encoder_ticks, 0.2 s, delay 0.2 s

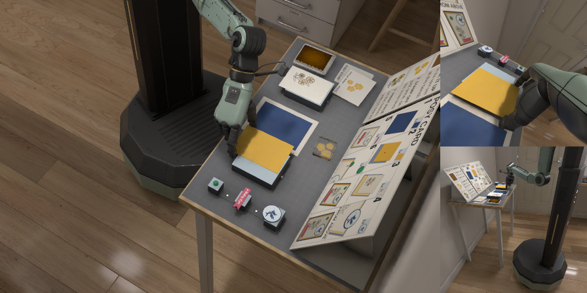R joints 9 -5 109 -27 -74 60, 533 -143 856, 19 5 -98, 42 -91 4, 63, tips 20 0 149, 19 110 150, 8 53 83, -13 49 73. Torso joints 718. Base. Camera 1178 -664 2079, -45 31 -84, 56 83 1
2146,1993,3292,1740,1205,2734,63,20,0,149,19,110,150,8,53,83,-13,49,73,718,0,0,2048

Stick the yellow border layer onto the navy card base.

2146,1994,3297,1741,1201,2732,48,20,10,150,20,100,151,9,53,78,-13,50,69,718,0,0,2048
